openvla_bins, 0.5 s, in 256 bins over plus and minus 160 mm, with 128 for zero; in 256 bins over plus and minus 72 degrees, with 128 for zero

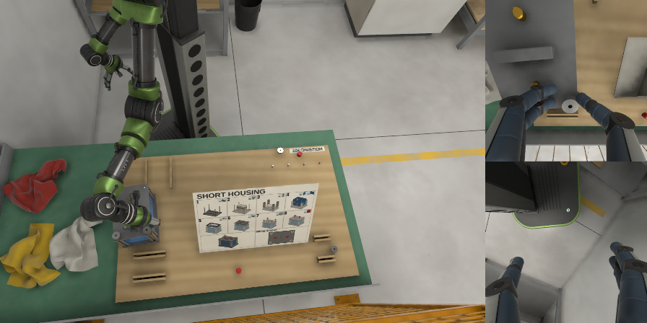R -632 -422 1604, -7 41 91, -76 57 -31, 126, tips 0 -75 146, 12 74 147, -12 74 147. L -332 218 1052, -6 41 91, 100 0 6, 29, tips 0 24 145, 12 -22 146, -12 -22 146. Base. Camera 2075, 7 -41 -91

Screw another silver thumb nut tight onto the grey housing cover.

128 128 128 128 128 128 255 128 128 128 128 128 128 128 128 128 136 133 127 128 128 128 59 128 128 128 128 127 128 128 128 128 128 128 128
